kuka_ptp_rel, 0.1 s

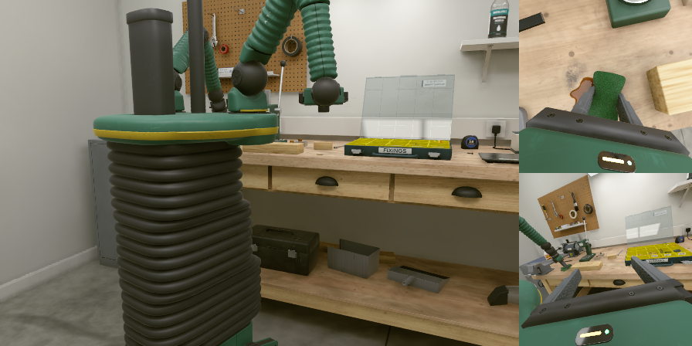R joints 98 31 2 139 52 92 7, 253 -340 891, 85 52 -7, 52 -85 2, 110. L joints 18 44 -4 102 32 16 118, 566 361 679, 35 2 -94, -19 -98 -10, 48. Torso joints 706. Base. Camera -861 -967 879, 77 61 -17, 62 -78 -1

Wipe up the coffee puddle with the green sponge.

L: PTP_REL {A1 1.12, A2 1.10, A3 -0.23, A4 -2.15, A5 -0.19, A6 1.31, A7 -0.72}
L: GRIP(45.9)
